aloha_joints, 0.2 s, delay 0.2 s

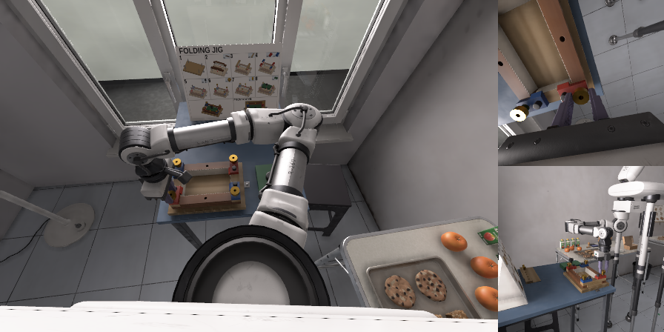R joints 23 87 -90 132 -93 91 18, 504 248 95, 0 3 -100, -100 -1 0, 29. Torso joints 626. Base. Head 1 55. Camera 242 1 627, 58 1 -82, 2 -100 0
[0.407, 1.512, -1.570, 2.296, -1.619, 1.585, 0.311, 0.27, 0.626, 0.000, 0.000, 0.000, 0.022, 0.958]

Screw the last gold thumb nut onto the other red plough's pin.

[0.403, 1.477, -1.565, 2.293, -1.651, 1.617, 1.245, 0.13, 0.630, 0.000, 0.000, 0.000, 0.023, 0.958]
